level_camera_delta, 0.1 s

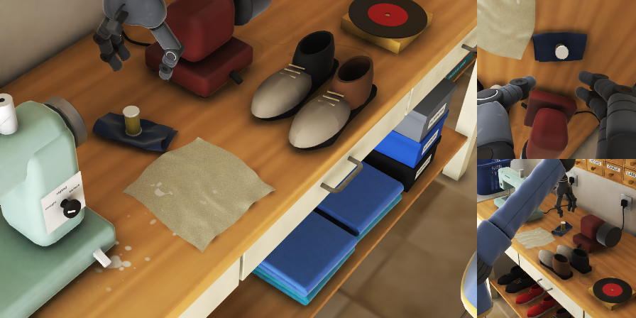R -143 881 1145, 4 99 10, -92 0 40, 69, tips 0 -47 177, 15 45 178, -15 45 178. Camera 1028, 2 70 72, 100 -3 0

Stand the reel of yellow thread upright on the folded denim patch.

done
